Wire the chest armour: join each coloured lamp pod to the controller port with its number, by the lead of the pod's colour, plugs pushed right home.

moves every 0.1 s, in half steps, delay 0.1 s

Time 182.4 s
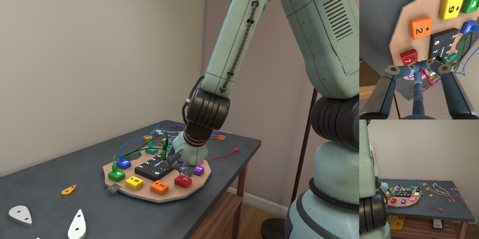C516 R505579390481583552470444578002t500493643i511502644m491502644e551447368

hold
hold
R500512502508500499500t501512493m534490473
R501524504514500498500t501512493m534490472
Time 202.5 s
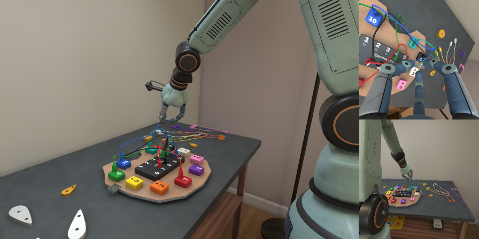C516 R490555438473588540555480581022t500481647i517509647m483509647e564443380

R496502561483526521500
R498504559484528518500
R498504559485528520500
R498506559483528521500
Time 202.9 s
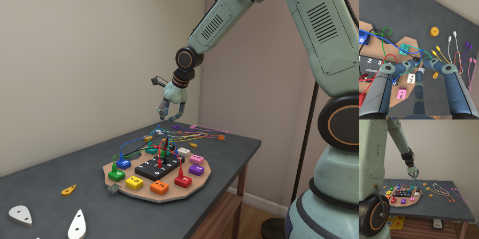C516 R489556453467588535574502567022t500481647i517509647m483509647e561446387

R498506559483528521500
R498508559483528521500
R498508559483528521500
R498510559483528521500
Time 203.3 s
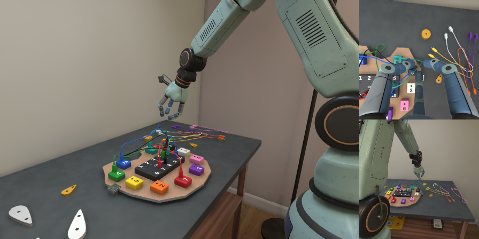C516 R488557466461587530585521548022t500481647i517509647m483509647e559450395

R498512561482528519500
R496514561482528519500
R496518559485528520500
R498522559483528521500
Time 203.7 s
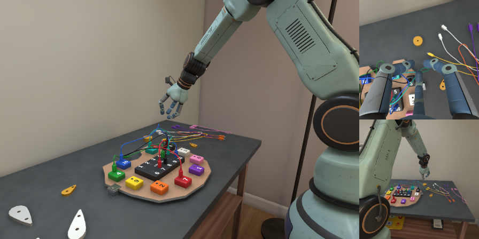C516 R488560478456585528589537529022t500481647i517509647m483509647e557455402

R498524561483528521500
R496532561483528521500
R496538561485528520500
R498542559485528520500
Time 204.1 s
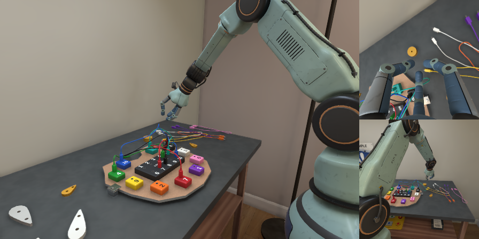C516 R487566491449582527586552504022t500481647i517509647m484509647e555462412

R498550559483528521500
R496556561483528521500
R492560560484528518500
R490558548488524516500
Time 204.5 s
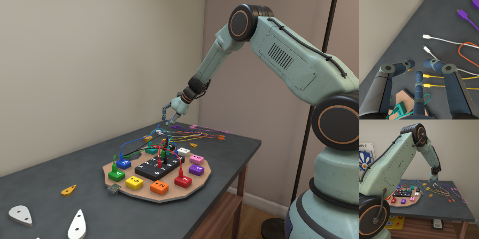C516 R486579505443577528574563476022t500481647i517509647m484509647e552477426

R486552534492518513500
R487540522495510507500
R489526510
R492512501
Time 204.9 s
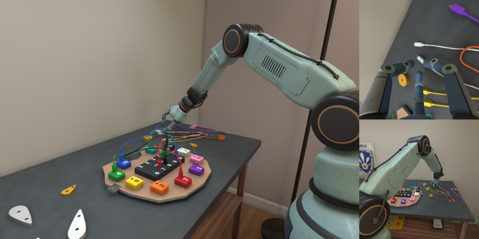C516 R484588510441575529568566467022t500481647i517509647m484509647e550486431

R496502501
R500500500
hold
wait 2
R487512510500494502500
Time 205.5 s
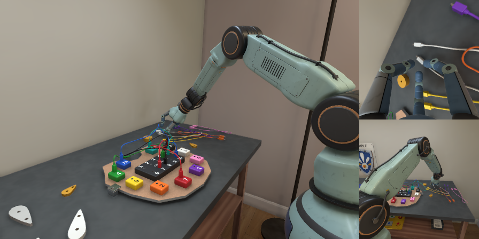C516 R483589510441575530568566467022t500481647i517509647m484509647e550487431

R474524518500490502500
R480530513
R489524506500498500500
R496516501
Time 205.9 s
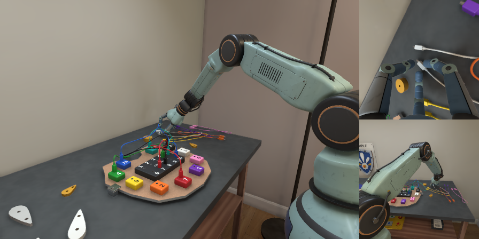C516 R479594513439575527569566470022t500481647i517509647m484509647e548494434

R498508500
hold
Ri500501500m500501500
hold
Ri500502500
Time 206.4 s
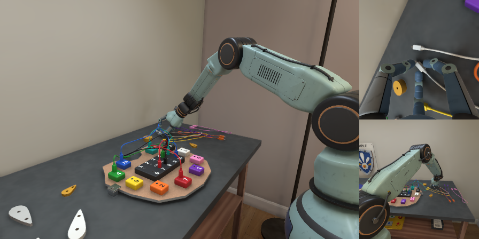C516 R479595513439575527569566470021t500481647i516509646m484509646e548495434

Rm500502500
hold
Rt500506500i495499500m504499500
R500504500i496499500
R500506500t500506499i496498500m504498500
R500508502t500505499i496498500m504498500
R500508502t500501500i500501500m500501500
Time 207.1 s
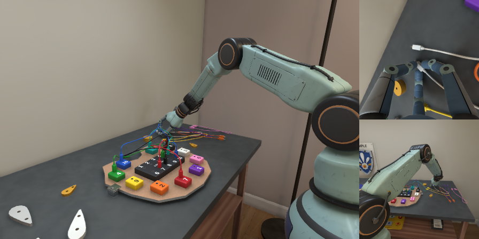C516 R479595513439575527569566470011t500487646i513506646m487506646e548495434

R498510500t500506497i492497496m509497496
R498510500t500514492i482492488m519492488
Rt500521486i473488480m527488480
Rt500522485i471487478m528487478
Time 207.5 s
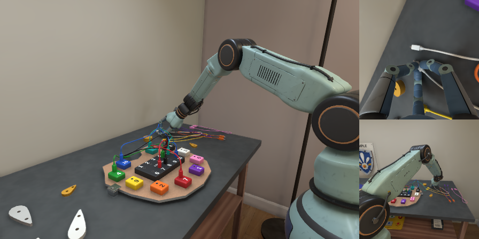C516 R479596513439575527569567471005t500491645i511503645m489503645e548496435

R500496500t500522485i470487476m530487476
R502482500t500523484i469486474m531486474
R500460500t500521485i468486473m532486473
R500444500t500520486i469486474m532486474
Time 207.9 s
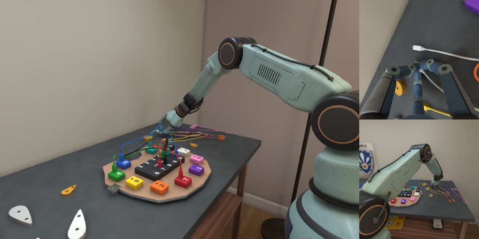C516 R479594513439575527569566470002t500494643i510502644m489502644e548495434

R500448500i469487474m531487474
R500466500t500519487i469487475m531487475
R500484500t500518487
R500494500m531488475
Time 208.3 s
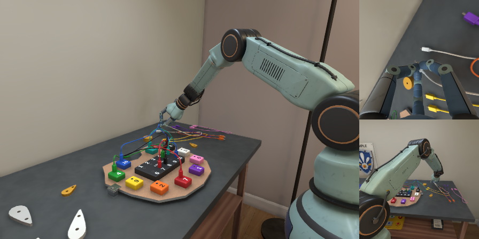C516 R479584513439575527569566470002t500494643i510502644m489502644e549489432

hold
Rt500518488i469488476m531488476
R499498496500500498500
R506482483499498492500i469488475
R510466466496496484500
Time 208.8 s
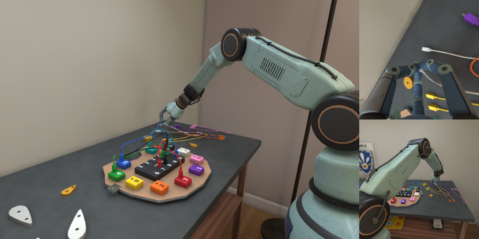C516 R479584513440575527569566470002t500494643i510502644m489502644e550488431

R514454454495494476500
R515450447494494471500t500517489i469489476m531489476
R517452445493492467500
R518456443493492465500
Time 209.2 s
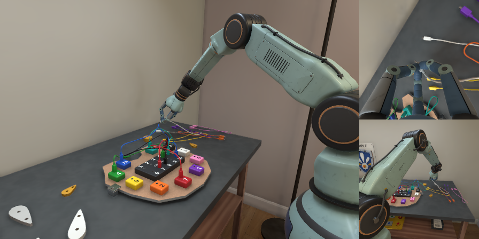C516 R482573502453586522581551472002t500494643i510503644m489503644e550476422

R518460441493492463500t500516489
R518462441493492461500m531489477
R516468441493492461500t500516490i470490477m530489477
R516472441493492461500t500515490m530490477
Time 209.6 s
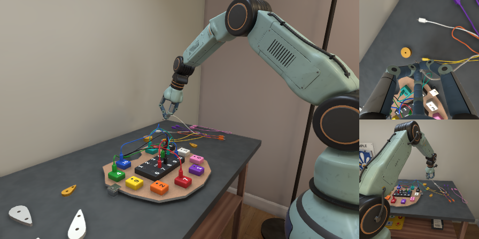C516 R487565490476596515593527475002t500494643i510503644m489503644e548470415

R517474443493490463500
R518478443493490463500
R518480441493492463500
R516482439495492460500
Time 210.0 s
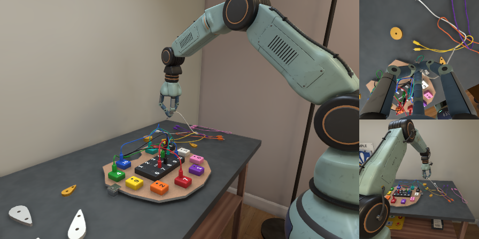C516 R491561479499599511598503481002t500494643i510503644m489503644e545468411

R518488437493492461500t500514491
R519496435493492463500
R519504433493492463500
R519516431493492463500
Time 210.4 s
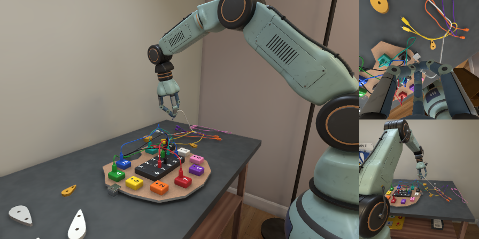C516 R496558465525596507596476487002t500494643i510503644m489503644e541468406

R521536429493492461500i469490477m531490477
R519550435493492463500
R512558454494494471500i470491477
R507560475495496480500t500513492i470491478m530491478
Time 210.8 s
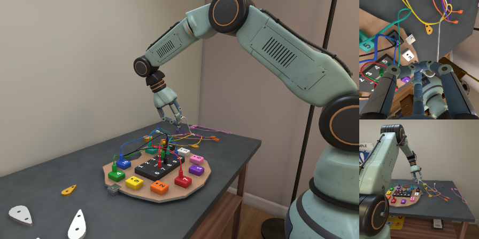C516 R501566449553585505585447495002t500494644i510503644m490503644e531475403

R503546490497498490500
R502530498i470491477
R502514500
R500504500500500500500t500513492
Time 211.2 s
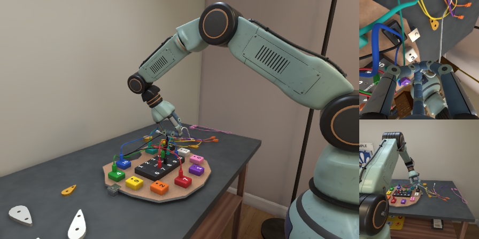C516 R502575447558581505581442497002t500494644i510503644m489503644e528480404

R500500500
hold
Rt500512492i470491478
hold
